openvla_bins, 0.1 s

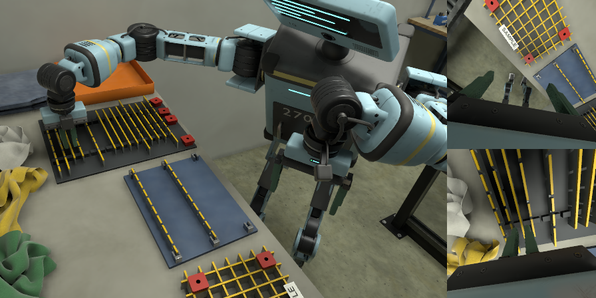R -455 -19 1030, -11 78 61, 86 -24 45, 13. L 157 92 683, -10 79 61, -90 -33 28, 110. Base. Camera 730, 10 -79 -61

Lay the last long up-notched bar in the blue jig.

113 123 132 128 128 128 31 128 128 128 128 128 128 255 128 128 128
